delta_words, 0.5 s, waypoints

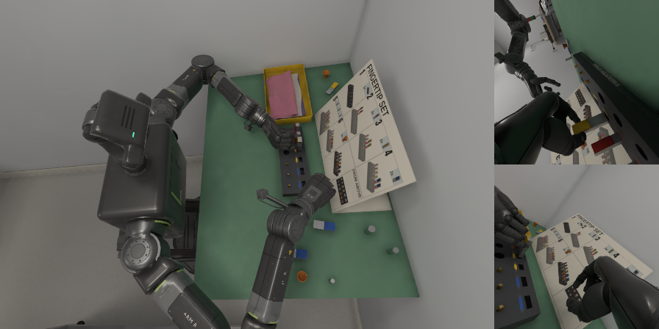R 117 715 268, 29 90 32, 60 -44 67, 9, tips 15 30 124, 15 64 125, 6 44 74, -10 40 66, -21 39 59. L 73 754 462, 94 33 -4, 4 -1 100, 6, tips 15 -32 124, 16 -62 125, 7 -45 62, -10 -43 56, -22 -41 51. Base. Camera 846, -13 89 45, 99 14 0

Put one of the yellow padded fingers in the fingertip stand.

R right 0 open 1t500501500i500500500m500500500r500500499l500500500 L down 4 close 6t501488497i502511497m500500500r500500500l500500500 B500500500
